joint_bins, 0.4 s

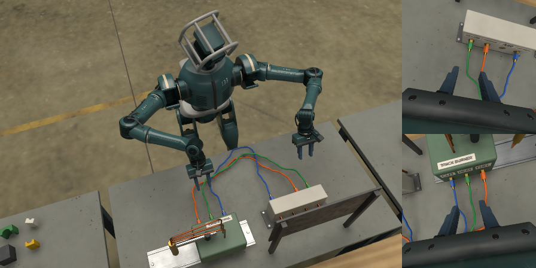R joints 113 43 -106 103 -96 73 -120, 544 -187 1058, 44 1 -90, 1 -100 0, 42. L joints 97 60 -85 99 -100 81 -140, 546 309 1058, 42 -1 -91, 0 -100 1, 42. Torso joints 392. Base. Camera 1153 -320 2363, -55 13 -82, 30 95 -5

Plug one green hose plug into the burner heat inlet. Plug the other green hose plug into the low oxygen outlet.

129 129 128 130 128 129 129 96 129 129 129 130 128 129 129 97 128 128 128 128
